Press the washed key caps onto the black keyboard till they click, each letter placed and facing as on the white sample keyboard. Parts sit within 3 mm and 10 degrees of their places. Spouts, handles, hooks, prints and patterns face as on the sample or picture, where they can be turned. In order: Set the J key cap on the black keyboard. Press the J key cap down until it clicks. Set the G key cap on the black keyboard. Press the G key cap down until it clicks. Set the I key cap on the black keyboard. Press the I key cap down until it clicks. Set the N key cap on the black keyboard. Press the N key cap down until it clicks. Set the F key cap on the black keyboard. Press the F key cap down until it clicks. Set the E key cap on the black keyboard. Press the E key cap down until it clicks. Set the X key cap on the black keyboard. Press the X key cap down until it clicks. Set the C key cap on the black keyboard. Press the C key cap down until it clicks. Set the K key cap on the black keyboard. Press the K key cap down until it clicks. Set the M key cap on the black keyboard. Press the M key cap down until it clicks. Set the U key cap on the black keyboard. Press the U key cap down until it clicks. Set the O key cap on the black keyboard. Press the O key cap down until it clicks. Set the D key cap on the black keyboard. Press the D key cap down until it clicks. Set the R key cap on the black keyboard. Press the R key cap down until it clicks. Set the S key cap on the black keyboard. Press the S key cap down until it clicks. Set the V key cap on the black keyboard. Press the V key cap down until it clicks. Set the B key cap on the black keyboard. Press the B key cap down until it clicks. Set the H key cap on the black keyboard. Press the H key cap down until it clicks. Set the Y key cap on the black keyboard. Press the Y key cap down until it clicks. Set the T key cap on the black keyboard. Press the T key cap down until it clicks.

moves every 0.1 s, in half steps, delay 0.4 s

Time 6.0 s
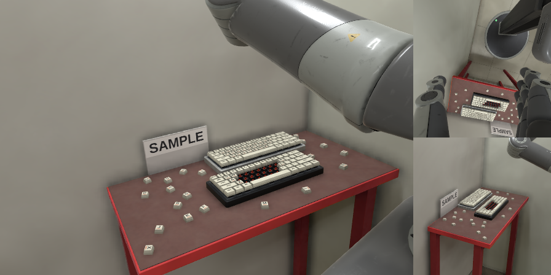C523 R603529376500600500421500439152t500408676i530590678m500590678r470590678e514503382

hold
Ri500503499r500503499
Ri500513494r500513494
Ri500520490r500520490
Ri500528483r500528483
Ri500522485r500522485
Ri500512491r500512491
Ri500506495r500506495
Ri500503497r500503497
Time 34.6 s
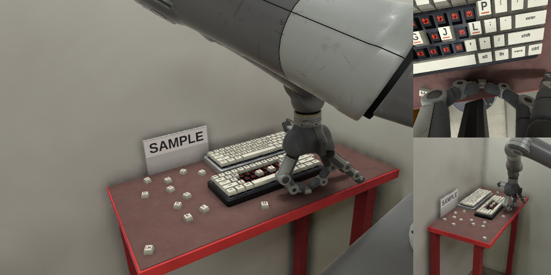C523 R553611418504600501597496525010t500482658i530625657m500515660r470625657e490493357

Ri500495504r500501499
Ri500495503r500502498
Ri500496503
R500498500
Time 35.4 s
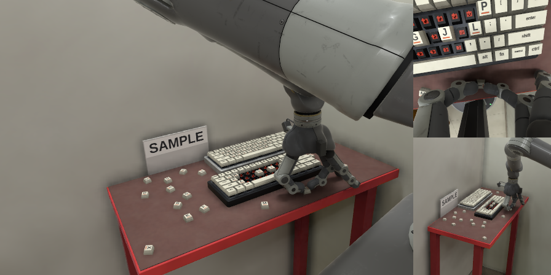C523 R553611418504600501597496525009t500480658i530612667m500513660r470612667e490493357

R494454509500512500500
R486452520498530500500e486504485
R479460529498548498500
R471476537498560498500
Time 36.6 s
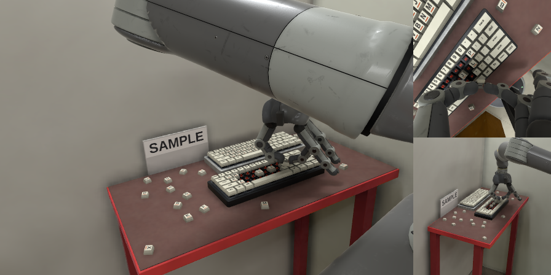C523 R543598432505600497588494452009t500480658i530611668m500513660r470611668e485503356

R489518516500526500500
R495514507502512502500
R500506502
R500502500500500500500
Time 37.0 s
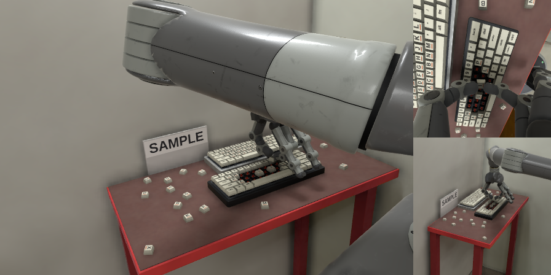C523 R536599440504600494554493416009t500480658i530611668m500513660r470611668e484514360

hold
R500500500
hold
hold
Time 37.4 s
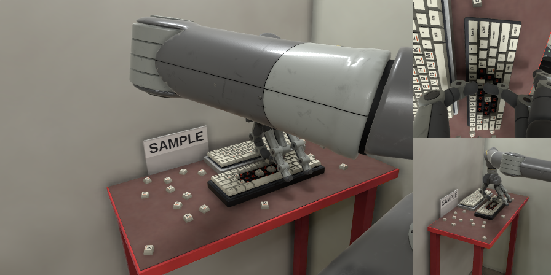C523 R535602443503600494544493410009t500480658i530611668m500513660r470611668e485518362

hold
R506500499506498503500
R511502498511498504500
R509504498508500503500
R502508500
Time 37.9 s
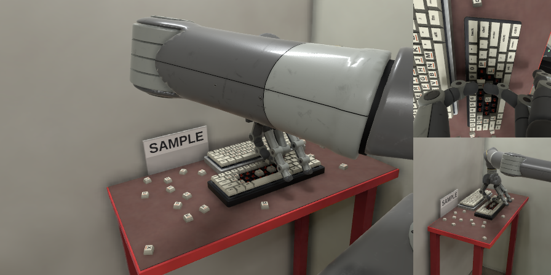C523 R535602443503600493544493410009t500480658i530611668m500513660r470611668e485518362

R500508502
R500506500
hold
R500502500
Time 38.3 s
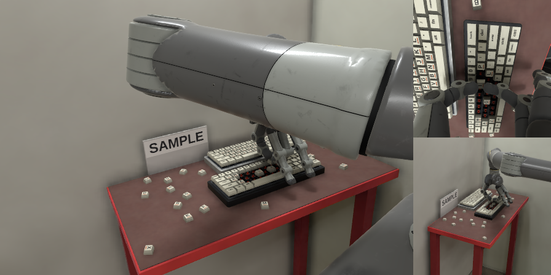C523 R537603442501600498544498410009t500480658i530611668m500513660r470611668e484518361

hold
hold
Rr500504497
R500502500t500501500m500499500r500502499
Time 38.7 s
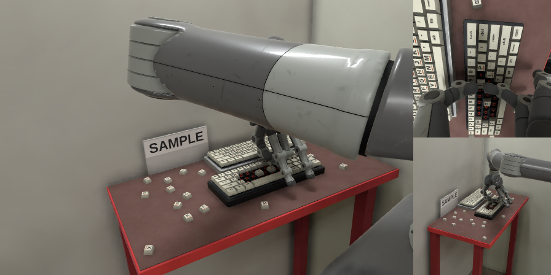C523 R537604443501600498544498410009t500480658i530611668m500513660r470611668e484518361

Rt500499500m500501500r500501500
Rt500497500m500502500
Rt500496500m500504500
R500498500t500494500m500505500
R500494500492500497500t500490502i500507495m500510500r500507495
R500490498485500493500t500493500i500510492m500509500r500510492
R500492498485500493500t500498500i500511492r500510492
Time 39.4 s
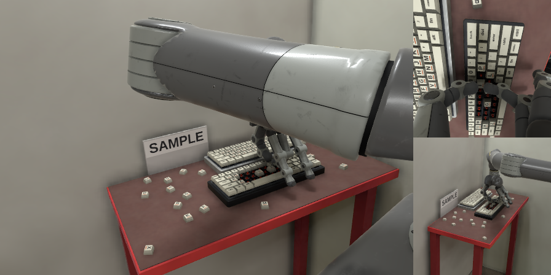C523 R536604443501600498544498410010t500480658i530611668m500513660r470612668e484519361

R500494500487500494500i500507494r500509492
R500496500i500505496r500505496
Rr500505496
Rr500505496
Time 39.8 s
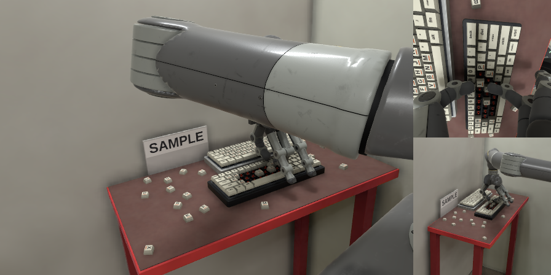C523 R536603442504600493544492411027t500472659i530616664m500522660r470615665e485518363

hold
R502500498
R506500487
R511500476
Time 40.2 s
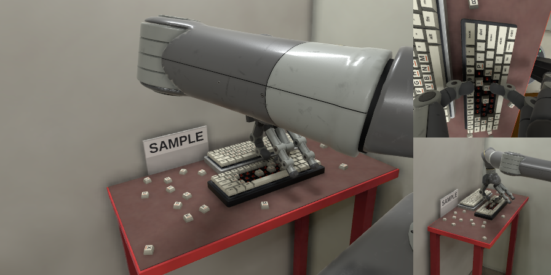C523 R537602442506599487544486411029t500472658i530625657m500525660r470622660e487518365

R511500476
R507504485
R503512492498500500500
R503520496496500497500
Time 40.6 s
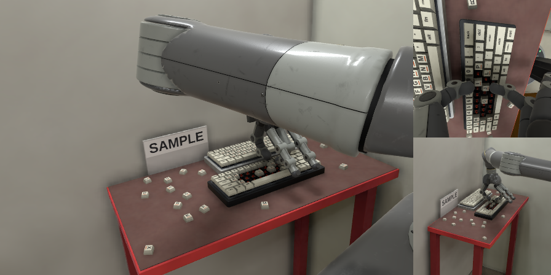C523 R537602441506599487544486411029t500472658i530625657m500525660r470625657e487518364

R500530498496500497500
R501538496494500497500
R501538494
Rt500496505
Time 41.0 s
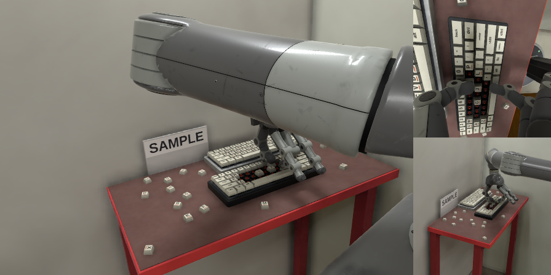C523 R539603437506599487544486411029t500473657i530625657m500525660r470625657e485517362

hold
Rt500495507
R501530494489500496500t500494507
R501510494490500498500t500493508e505510507
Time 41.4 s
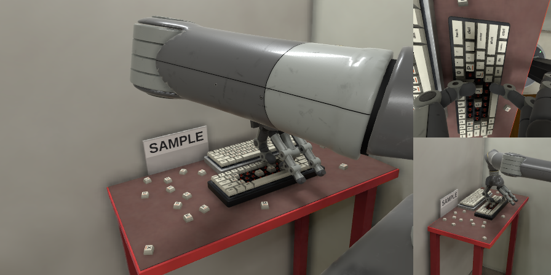C523 R539604438507599489544487411026t500476654i530625657m500525660r470625657e485518362

R503488496492500499500t500492509
R504478499
R512476502496498497500
R537480507500496500500t500501498
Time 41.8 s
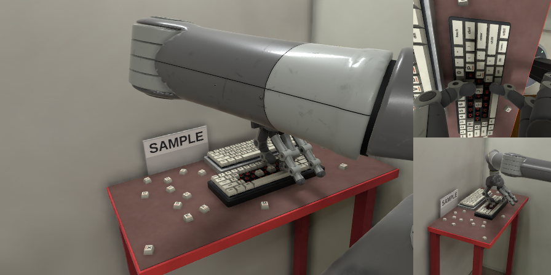C523 R539604438506599490544488411026t500476654i530625657m500525660r470625657e485518362

R565486510502494502500t500504496
R585492513504492503500t500504496
R591496513506490503500
R593498513506490503500e543494540
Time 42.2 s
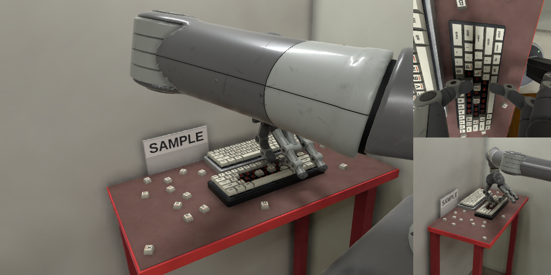C523 R540600437506599488544486411033t500469663i530625657m500525660r470625657e486516362

R593500513506490501500
R591504515506490501500
R587506512506490503500
R577514510504492503500
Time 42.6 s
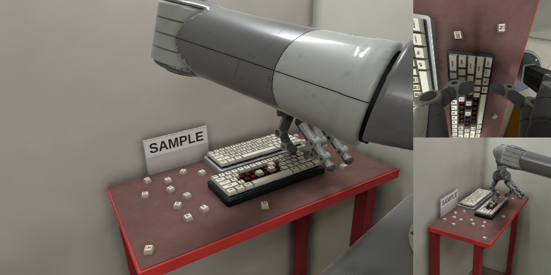C523 R557598440505599491550489414030t500472659i530625657m500525660r470625657e494512370

R559526509504494501500
R533532506
R514530501
R504520501
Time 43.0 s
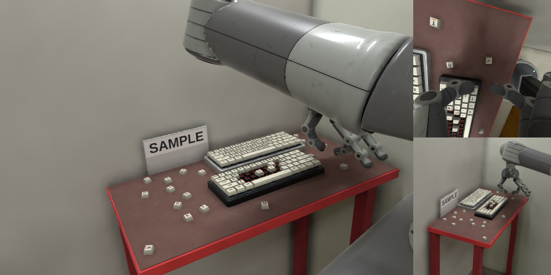C523 R577599443503600495557494418029t500473658i530625657m500525660r470625657e506510379

R500508500
R500502500
hold
hold
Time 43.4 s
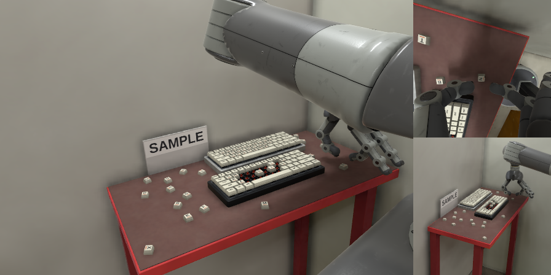C523 R586605444503600496559495420029t500473658i530625657m500525660r470625657e512513384

R500516500t500508499m500492500
R500530500500498500500t500511499m500488500
R500526500t500511500
R500514500t500507500m500495500
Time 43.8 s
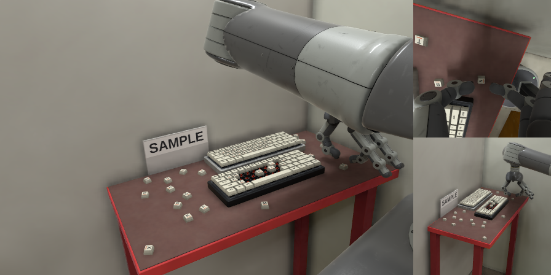C523 R586606445503600496559495419029t500473658i530625657m500525660r470625657e512514384

Rt500501500m500498500
Rt500497499m500497499r500499501
Ri500497502m500496498r500496504
Rt500500499i500495504m500495498r500494505
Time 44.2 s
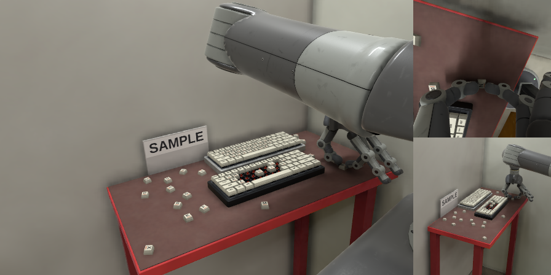C523 R586611445503600496560495420009t500482658i530625657m500515660r470625657e512516385

Ri500495504
Rt500502499i500492506r500497503
Ri500492506
Ri500493505r500501499
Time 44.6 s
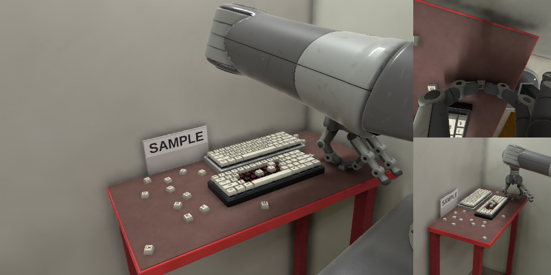C523 R586611445503600496560495420010t500480658i530622659m500513660r470623659e512517385

Ri500496503
R500498500r500499501
R500496500r500497502
R500492500r500498501e498502500
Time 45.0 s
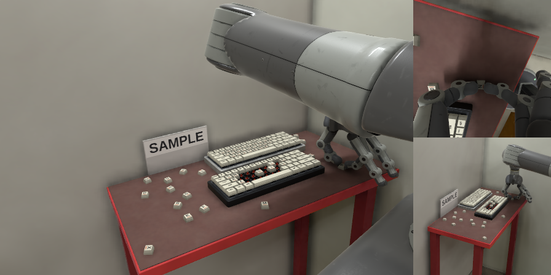C523 R586611445503600496560495420009t500480658i530614665m500513660r470617664e512517385

R498486500
R494474497i500499500r500498501
R489460496500502500500r500496502
R471452493500504500500
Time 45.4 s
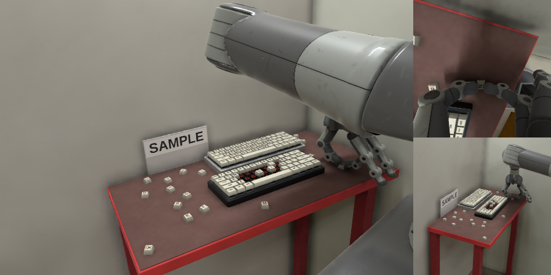C523 R586611445503600496560495420009t500480658i530611667m500513660r470615665e512516385

R448454486498506500500
R422468482498508500500
R409486477498508500500e434500449
R403496476498510500500e434510447
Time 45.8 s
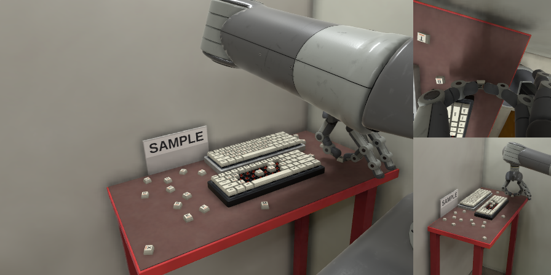C523 R584604444503600497559496419009t500480658i530610668m500513660r470611667e511513383

R403500476498510500500e439510446
R403500476498510500500
R403502476498510500500
R413504478498508500500
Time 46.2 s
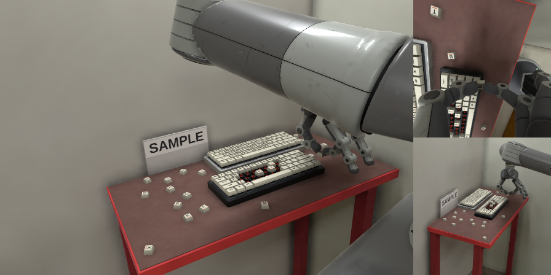C523 R567598440503600496554495416009t500480658i530610668m500513660r470610668e499510374

R426508482498506502500
R448514486498506502500
R469518492
R486514497
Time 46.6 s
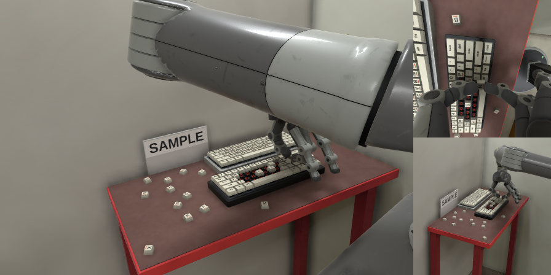C523 R545598434504600495547494412009t500480658i530610668m500513660r470610668e486512361

R496508499
hold
hold
hold
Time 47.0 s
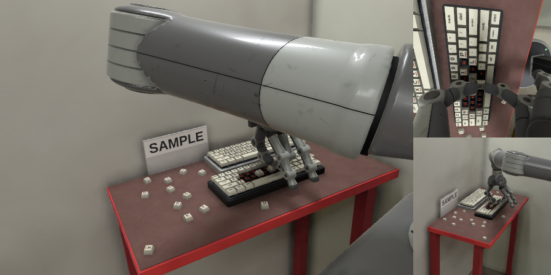C523 R535601432503600494544493410009t500480658i530610668m500513660r470610668e480514354

R504500499506502503500
R505500497509502504500
R503504496508500503500
R500508500
R500508502
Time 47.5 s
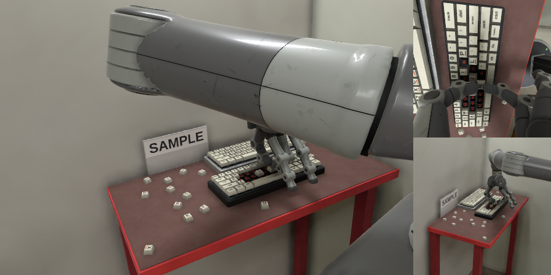C523 R535602432503600494544493411009t500480658i530610668m500513660r470610668e480515354

R500506500
hold
hold
hold
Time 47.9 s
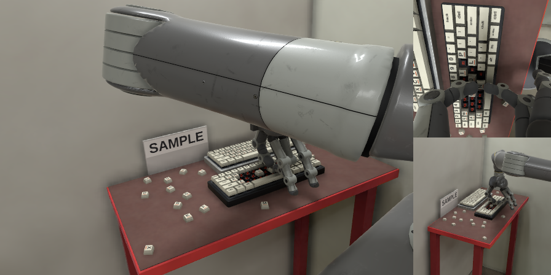C523 R535603432501600499544499410009t500480658i530610668m500513660r470610668e479515353

R500500500t500501500m500499500
R500502500t500501500m500499500
Rt500498500m500502500
Rt500497500m500503500
Rt500495500m500505500
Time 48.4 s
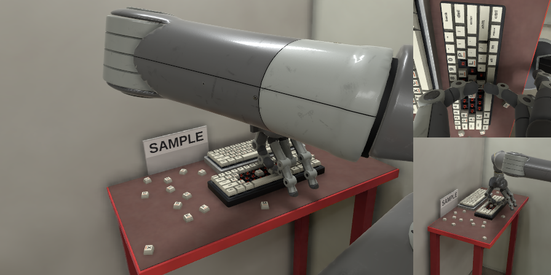C523 R535604432501600499544499410009t500480658i530610668m500513660r470610668e479515353

R500498500498500500500t500492500i500504497m500510500r500504497
R500494500491500496500t500490501i500509494m500509500r500509494e504508509
R502490500485500493500t500495500i500509493m500507500r500511492
R502492498485500491500t500499500i500508494r500509493
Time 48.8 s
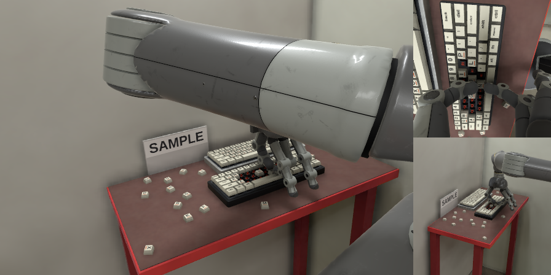C523 R535604432501600499544499410012t500479658i530610668m500514660r470610668e479515353

R500494498487500494500t500502500i500507495r500506495
Ri500504497r500504497
Rt500501500i500502498
Ri500501499
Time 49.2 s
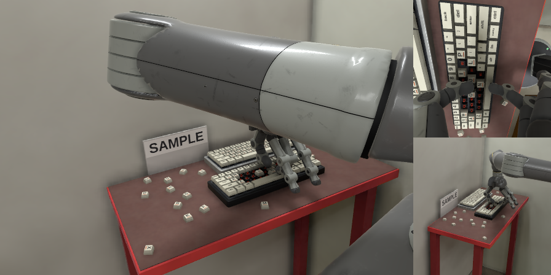C523 R535603431503600493544492410029t500471658i530617663m500524660r470618662e480516355

hold
R502500498
R507500485
R509500473
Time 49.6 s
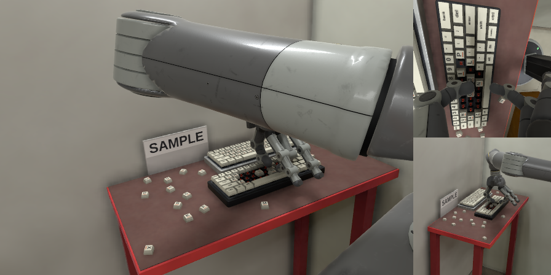C523 R536602431506599487543486411029t500473658i530623658m500525660r470624657e481516357

R507500475
R505504485
R505512493498500500500
R503520496496500497500
R501530496
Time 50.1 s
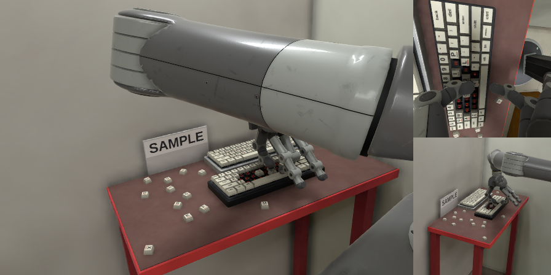C523 R537602428506599487543486411029t500473658i530625657m500525660r470624657e480515355

R501538496494500497500t500499502
R501536492t500498504
Rt500497505
R501534492t500496506
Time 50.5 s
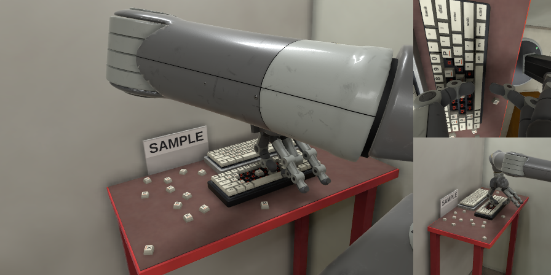C523 R538604426507599487543485411028t500474656i530625657m500525660r470624657e480516354

Rt500495507
R501530492t500494508
R501510494490502498500t500494509
R501488496494500499500t500493509
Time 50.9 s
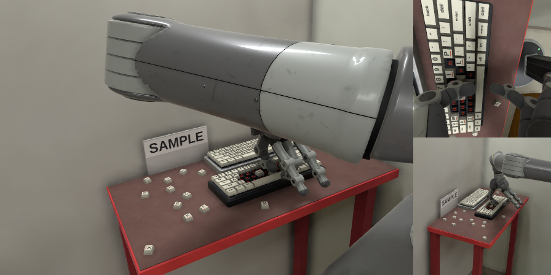C523 R537605426506599489544488411026t500476654i530625657m500525660r470624657e479517354

R496478497t500493508
R485476495496498497500
R459480482498494500500t500501498
R432484469502488502500t500503496
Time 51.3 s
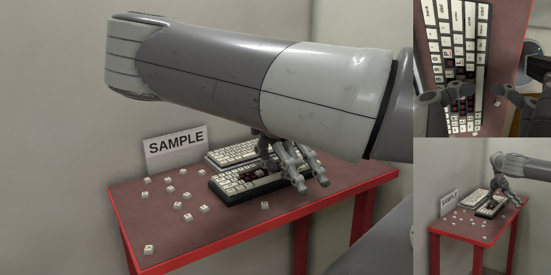C523 R537604426506599489543488411027t500475656i530625657m500525660r470624657e479516354

R415490464504486503500t500504495e463494426
R409498463504486503500t500502497e463502422
R410502461504484503500e468502421
R410500461504484503500
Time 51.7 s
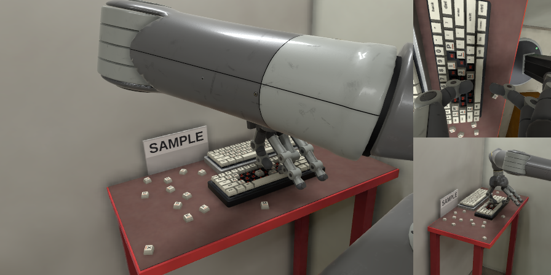C523 R533600424506599488545486412033t500469663i530625657m500525660r470624657e478512350

R411500461504486503500
R411504463503486505500
R423516468503486505500
R440526473504488503500
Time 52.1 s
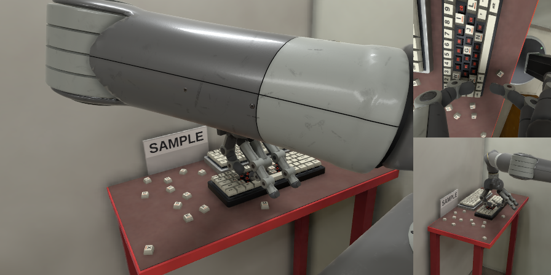C523 R514598416506600492556491417029t500473658i530625657m500525660r470624657e470512333

R462532483502494502500
R483532493500498502500e494528491
R494522499
R498512500
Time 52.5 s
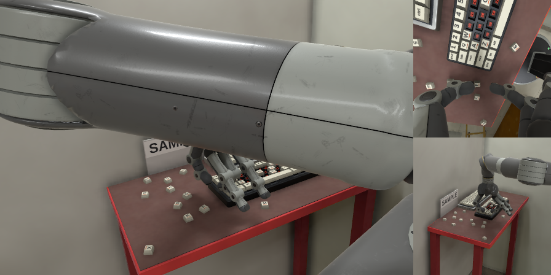C523 R495600408504600496564494424029t500473658i530625657m500525660r470624657e466512317

hold
hold
hold
R502514500t500503500m500496500
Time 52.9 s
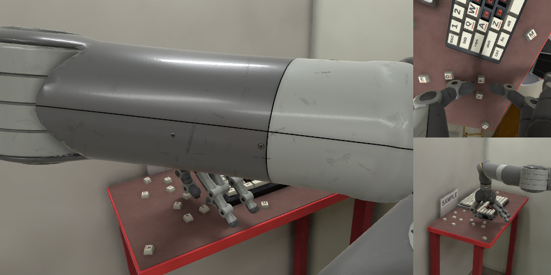C523 R489606406504600497567495426029t500473658i530625657m500525660r470624657e464517314

R502526502t500511500m500488500
R502524502t500511500
R502516500t500500499m500499499
Rt500500499i500495504m500498498r500495504
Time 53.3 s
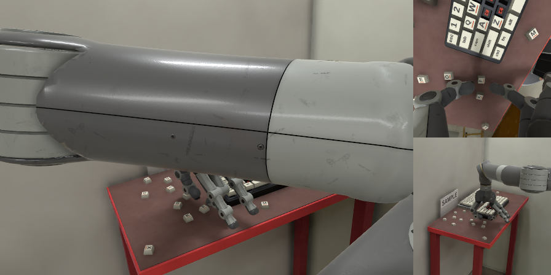C523 R489606406503600497567495426029t500473658i530625657m500525660r470624657e464518314

Rt500501500i500500501m500498500r500501500
Ri500501499
Rt500505500
Rt500502499i500501500m500499499r500501500
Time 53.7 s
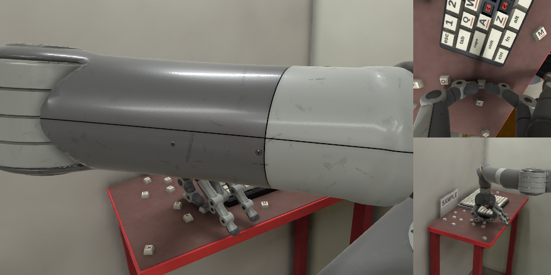C523 R490611406503600496567495426011t500481658i530625657m500515660r470624657e464521315

Ri500495504m500497498r500495505
R500500500t500502499i500493506m500496498r500493506
Ri500492506r500493506
Ri500493505
